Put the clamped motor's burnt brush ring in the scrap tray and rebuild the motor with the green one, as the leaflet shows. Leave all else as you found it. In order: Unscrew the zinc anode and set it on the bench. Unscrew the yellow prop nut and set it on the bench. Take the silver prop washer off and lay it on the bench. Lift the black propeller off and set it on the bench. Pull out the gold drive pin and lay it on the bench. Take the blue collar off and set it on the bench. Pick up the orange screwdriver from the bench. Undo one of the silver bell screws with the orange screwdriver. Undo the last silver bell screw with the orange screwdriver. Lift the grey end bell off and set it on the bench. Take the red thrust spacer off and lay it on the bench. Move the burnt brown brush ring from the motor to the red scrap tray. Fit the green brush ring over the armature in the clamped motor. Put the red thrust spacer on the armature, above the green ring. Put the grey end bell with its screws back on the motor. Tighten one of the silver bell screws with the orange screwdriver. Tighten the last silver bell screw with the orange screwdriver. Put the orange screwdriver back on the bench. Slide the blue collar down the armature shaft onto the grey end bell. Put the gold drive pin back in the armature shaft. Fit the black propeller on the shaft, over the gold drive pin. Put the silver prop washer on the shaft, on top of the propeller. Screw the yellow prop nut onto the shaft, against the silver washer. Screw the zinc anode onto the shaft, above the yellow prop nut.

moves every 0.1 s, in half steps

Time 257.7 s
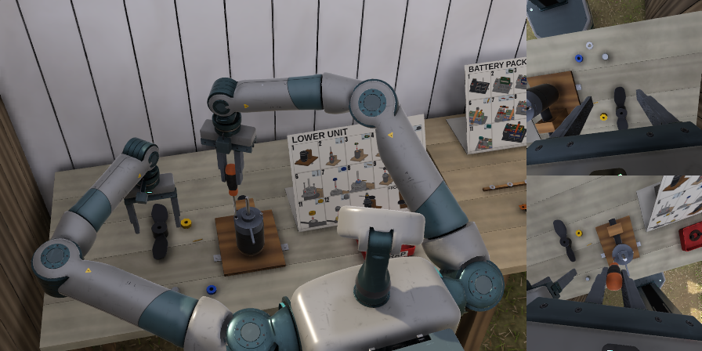C544 R470780538500600500593500463028e553705518 L418815530500600500402500482098e385755451

R501496497500584500500
R501488497500518500500
R503488498500446500500
R506488498498396501500
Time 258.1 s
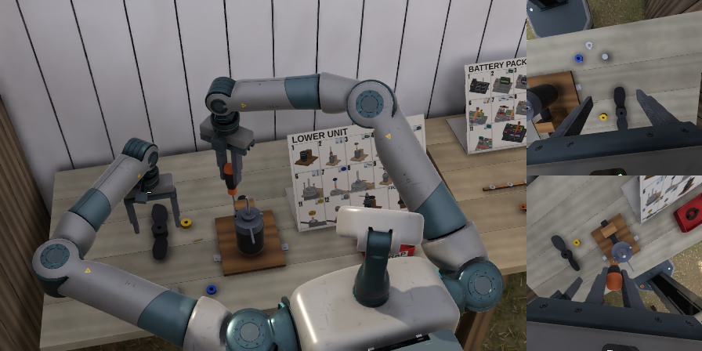C544 R470779538500600500590500456028e552703516 L417815530500600500402500482098e385755451

R512494500499370503500
R511496498501360502500
R509498499501358502500e504534533
R504498500500356500500
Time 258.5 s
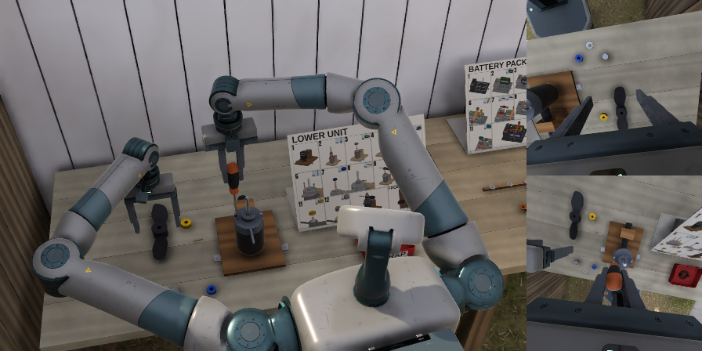C544 R471779538499600500594501534029e556708522 L418815530500600500402500482098e385755451

R503498501500356500500
R503498501500356500500
R507498500501356502500
R507498500501356502500
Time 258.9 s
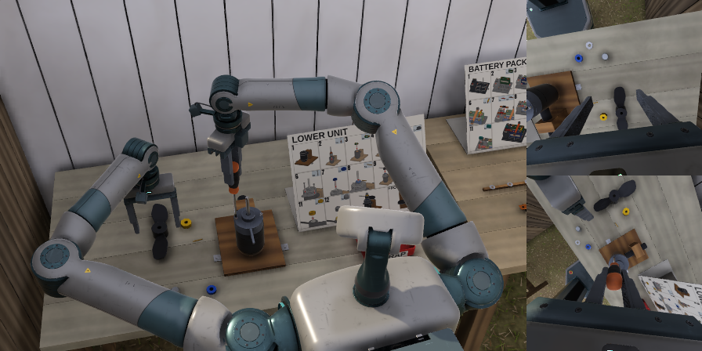C544 R471779539500600500547500588029e556714527 L417815530500600500402500482098e385755451

R506498501501356502500
R502498499502356499500e489536516
R500498500502356499500
R499500498502356499500
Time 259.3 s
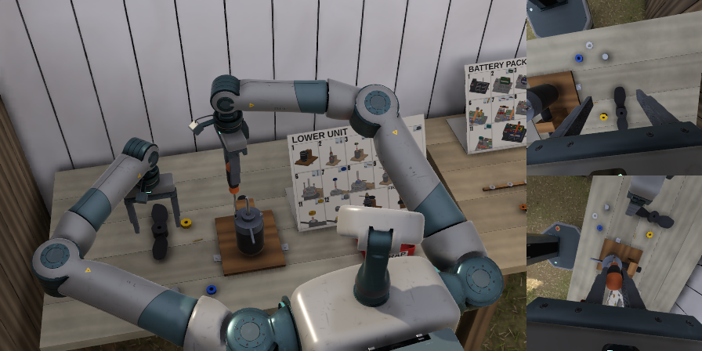C544 R471779539500600500457500590029e556720531 L418815530500600500402500482098e385755451

R501498502500356500500
R501498502500356500500
R501498502500354500500
R499498498502354499500e488526503
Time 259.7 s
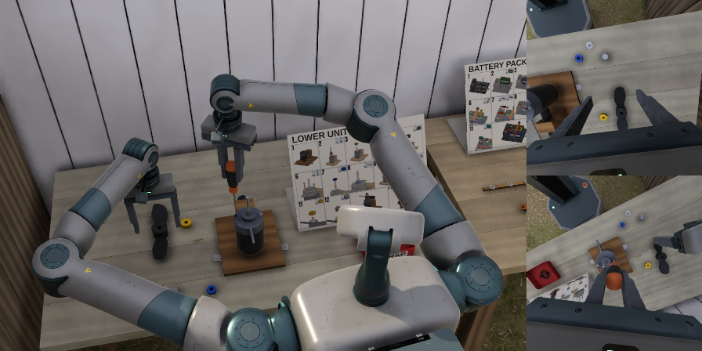C544 R471779540500600500404500528029e555726533 L418815530500600500402500482098e385755451

R498498497502356499500
R500498496502356499500
R501498497500356500500
R501498497500362500500
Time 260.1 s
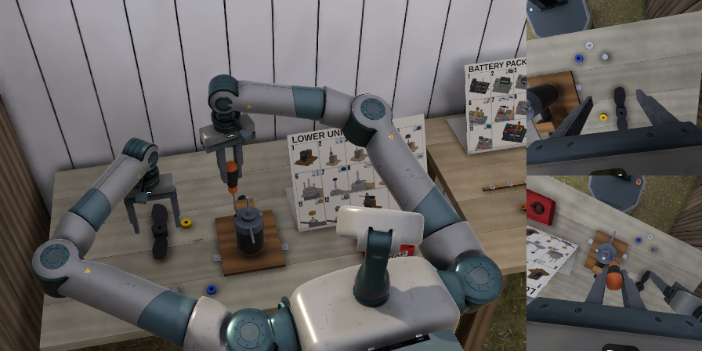C544 R470779539500600500415500448029e554729534 L417815529500600500402500482098e385755451

R503498498500402500500
R503498498500446500500
hold
hold
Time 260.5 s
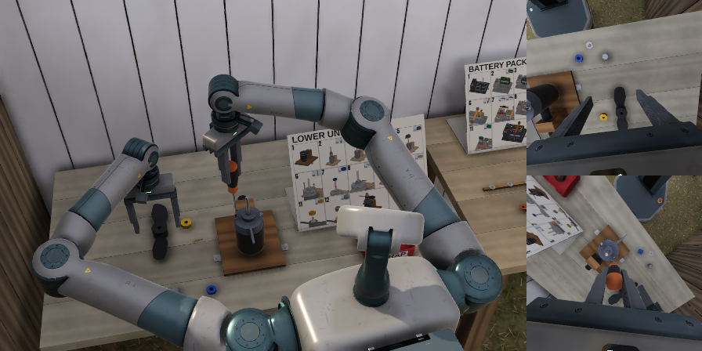C544 R470779539500600500437500423028e553731534 L418815530500600500402500482098e385755451

hold
hold
R504506495501492502500
R504514495501486502500
R504514495501486502500
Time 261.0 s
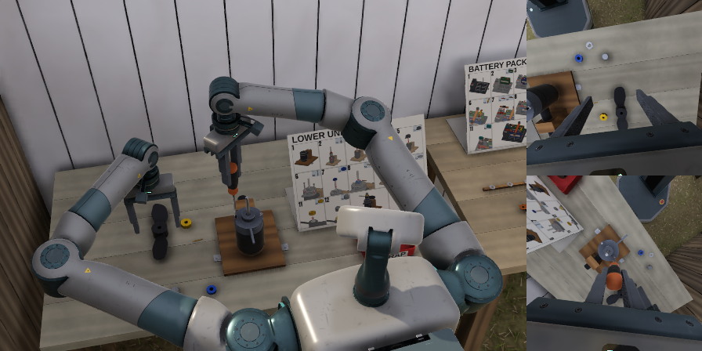C544 R470780539500600500440500420029e553732535 L417815530500600500402500482098e385755451

R503508498500492500500
R502504499
hold
hold
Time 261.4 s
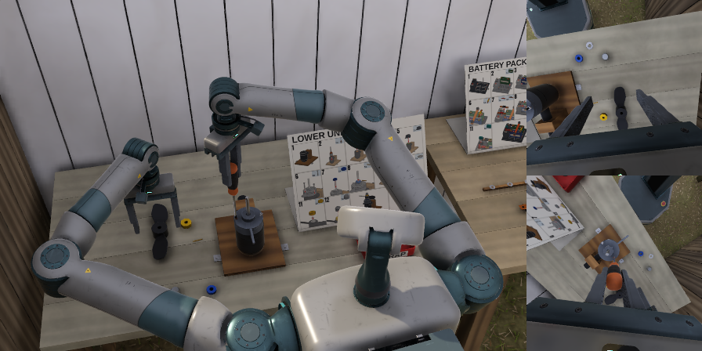C544 R470780539500600500442500418028e553732535 L417815529500600500402500482098e385755451

hold
R502504499500546500500
R503504498500594500500
R506504501498630501500e504484495
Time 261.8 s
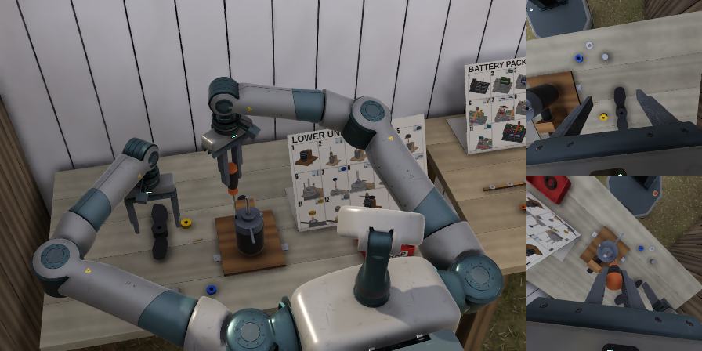C544 R470780539500600500421500439028e553732535 L418815530500600500402500482098e385755451

R507504500498642501500
R507504500498644501500
R505504497500646500500
R507504496500646500500
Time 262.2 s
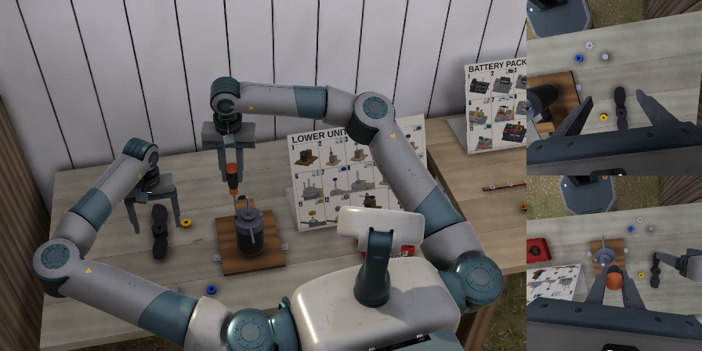C544 R470780539499600500400499506028e555728534 L418815530500600500402500482098e385755451

R506504494500646500500
R508504497498646501500e501474490
R507504496498646501500
R506504494498648501500
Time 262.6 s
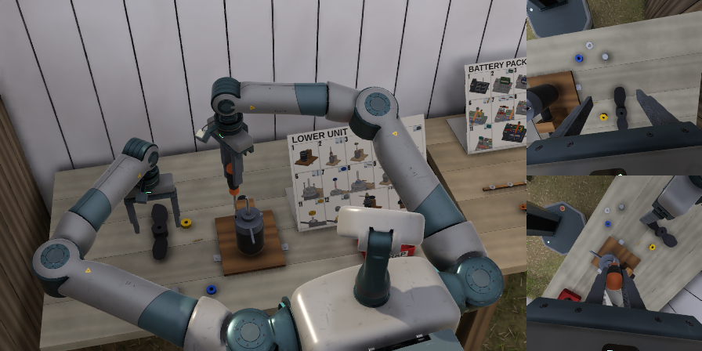C544 R471780539499600500446499584028e556723532 L418815530500600500402500482098e385755451

R503504498497648499500
R502504496497646499500
R502504496497646499500
R502504492500646500500e492468477
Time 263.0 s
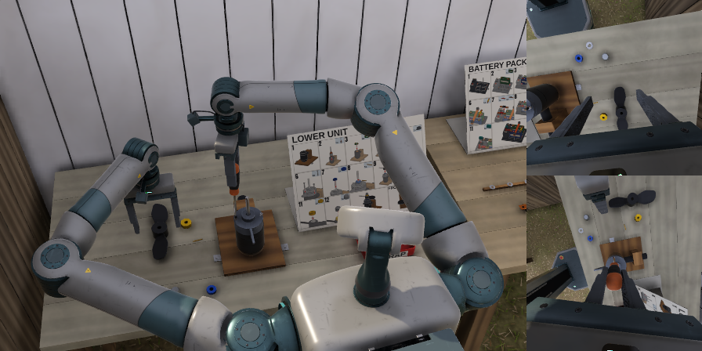C544 R471780539500600500527500596028e556718529 L418815530500600500402500482098e385755451

R502504492500646500500
R500504493500646500500
R501504494498646501500
R499504498497646499500e485472469
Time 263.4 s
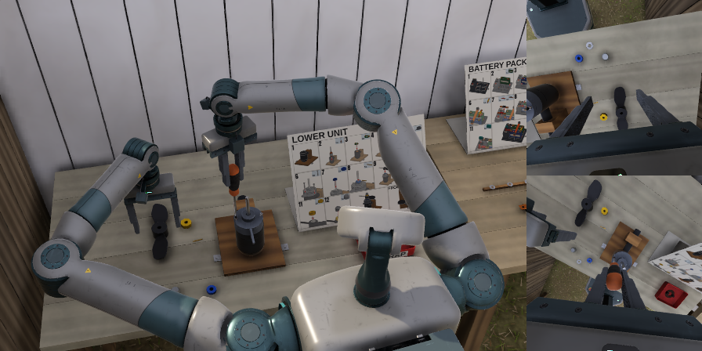C544 R471780538499600501584500554028e556712525 L418815529500600500402500482098e385755451

R497504499497646499500
R497504499497646499500
R500502496500636500500
R501496497500584500500
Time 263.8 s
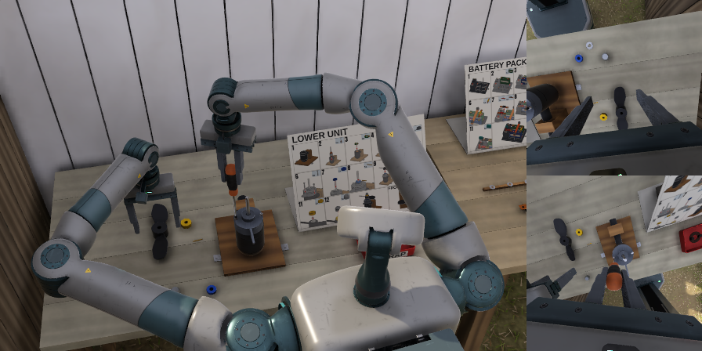C544 R470780538500600500594500466028e554706519 L418815530500600500402500482098e385755451

R501488497500518500500
R503488498500446500500
R505488497500398500500
R509494499501370502500
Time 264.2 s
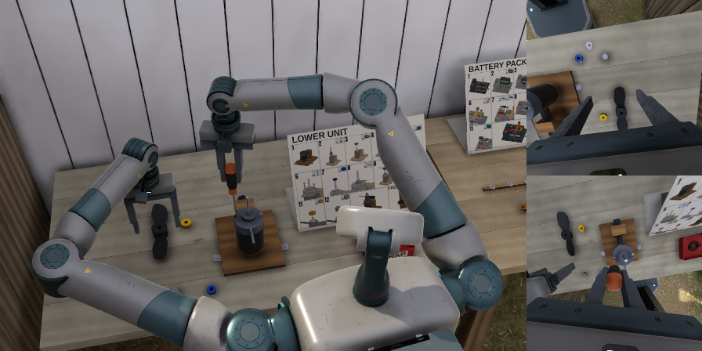C544 R470779538500600500600500495028e554707520 L417815530500600500402500482098e385755451

R511496498501360502500e504534533
R506498498500356500500
R504498500500356500500
R504498500500356500500
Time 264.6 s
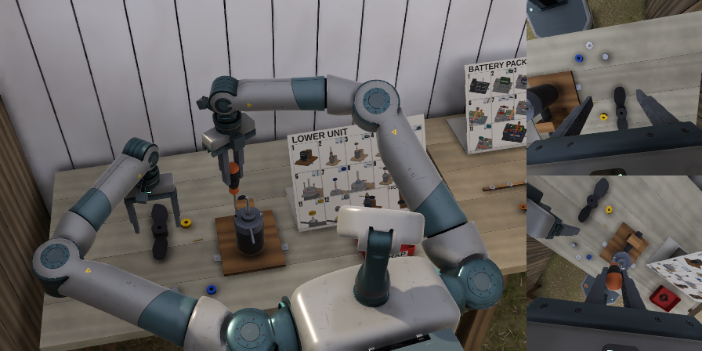C544 R471779538500600500578500562029e556712525 L418815530500600500402500482098e385755451

R503498501500356500500
R506498501500356500500
R504498502500356500500
R506498501501356502500e496534519
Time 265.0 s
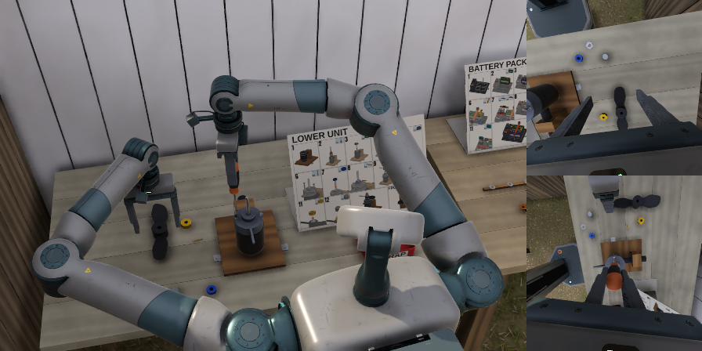C544 R471779539500600500496500600029e556718529 L418815530500600500402500482098e385755451

R504498500501356502500
R503498501500356500500
R501498502500356500500
R501498502500356500500
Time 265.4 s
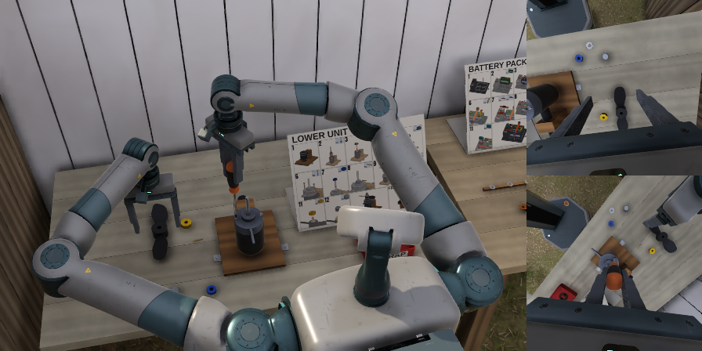C544 R471779539499600500423500564029e556724532 L418815530500600500402500482098e385755451

R498498501500356500500
R498498497502356499500e486528504
R498498497502354499500
R501498494503354501500
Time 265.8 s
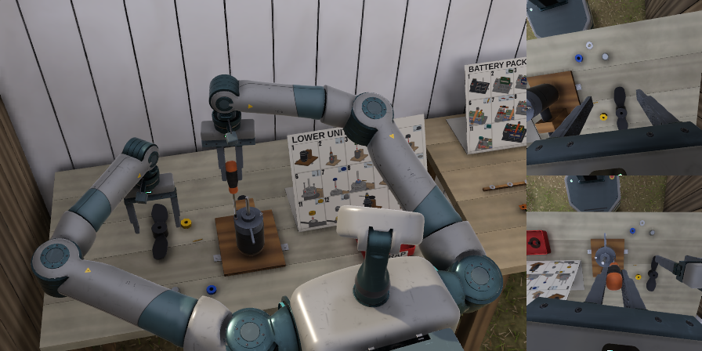C544 R470779540500600500400500497029e554728534 L418815530500600500402500482098e385755451

R501498497500354500500
R502500499500356500500
R501498497500364500500
R503498493503402501500
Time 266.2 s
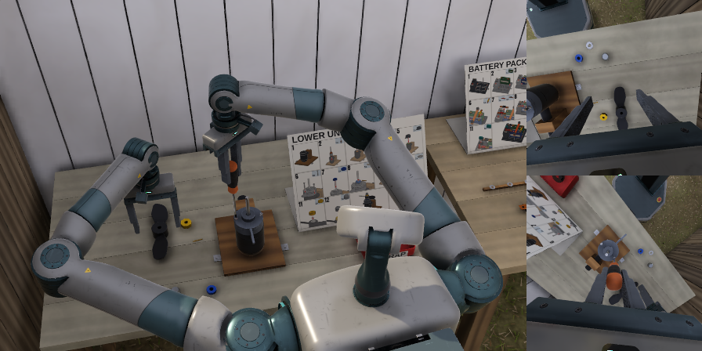C544 R470779540500600499435499424029e553732535 L418815530500600500402500482098e385755451

hold
hold
R503496498500496500500
R502498499
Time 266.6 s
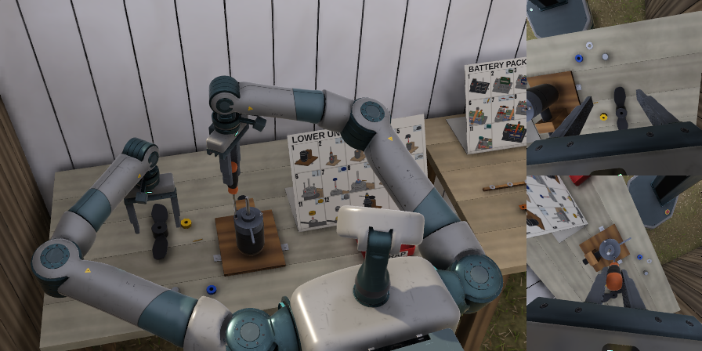C544 R470779539500600500455500411028e553733535 L418815530500600500402500482098e385755451

hold
hold
R502506499500492500500
R502512499500484500500
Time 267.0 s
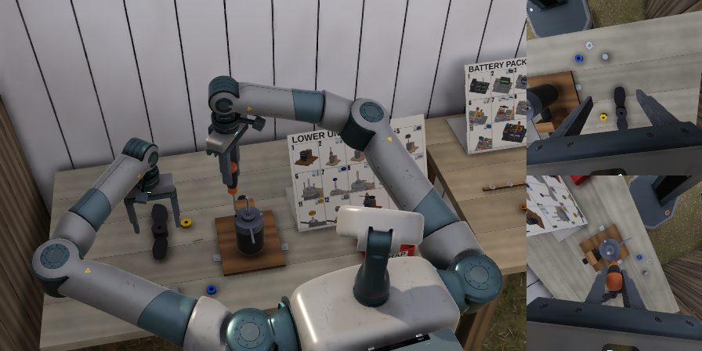C544 R470779539500600500455500411028e553733535 L417815530500600500402500482098e385755451

R502512499
hold
hold
hold
R504504502498546501500e502494499
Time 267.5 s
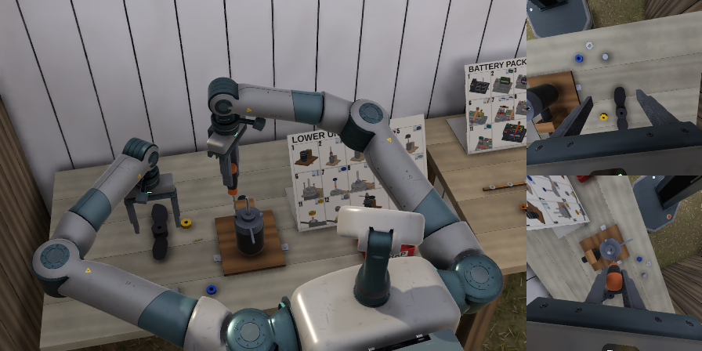C544 R470780539500600500461500408028e552734535 L418815529500600500402500482098e385755451

R507504500499592503500
R507504500499630503500
R504504500500642500500
R503504498500646500500
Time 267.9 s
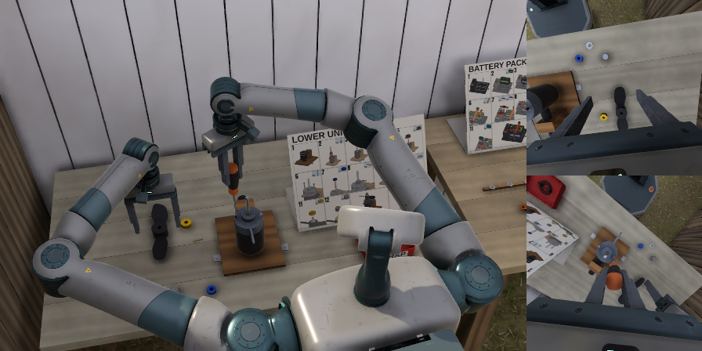C544 R470780539499600500416499446028e554731535 L418815530500600500402500482098e385755451

R502504499499646498500
R505504497500646500500 L502498499
R507504500498646501500
R508504497499646503500e507478493
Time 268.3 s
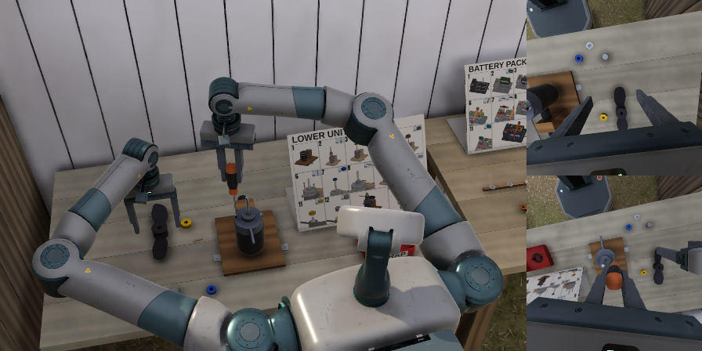C544 R470780539500600500401500516028e554728534 L417815529500600500402500482098e385755451

R508504497499646503500e506476491
R505504497498646501500e504474488
R505504497498646501500
R504504495498646501500
